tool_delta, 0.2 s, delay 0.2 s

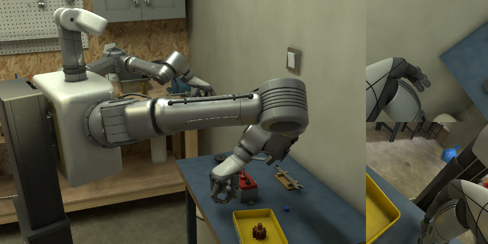R 104 650 942, -6 100 -2, -93 -7 -36, 0, tips 18 38 122, 19 63 123, 7 47 74, -11 43 65. L 67 509 1415, 0 100 0, -96 0 -27, 69, tips 12 -8 134, 25 -93 136, 7 -93 135, -11 -43 71. Base. Camera 692, -1 37 93, 100 4 0

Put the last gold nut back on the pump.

R492480418499502478499t500507498i501493497m500500496r500501496 L500501500500500500501t500500500i500500500m500500500r500500500 B500500500
